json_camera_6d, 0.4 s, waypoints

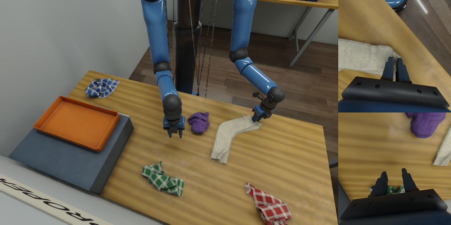R 32 109 827, 9 64 76, 99 1 -13, 40. L 513 39 983, 0 55 84, 97 -20 13, 13. Base. Camera 885, -4 -54 -84
{"right": {"position": [0.032, 0.109, 0.827], "rotation": [0.087, -0.766, 0.637, 0.992, 0.008, -0.126], "gripper": 0.040}, "left": {"position": [0.513, 0.039, 0.983], "rotation": [-0.237, -0.814, 0.531, 0.972, -0.198, 0.130], "gripper": 0.013}, "base": [0.000, 0.000, 0.000]}

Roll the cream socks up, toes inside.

{"right": {"position": [0.032, 0.110, 0.827], "rotation": [0.087, -0.767, 0.636, 0.992, 0.008, -0.126], "gripper": 0.040}, "left": {"position": [0.510, 0.040, 0.985], "rotation": [-0.238, -0.816, 0.526, 0.971, -0.201, 0.126], "gripper": 0.004}, "base": [0.000, 0.000, 0.000]}
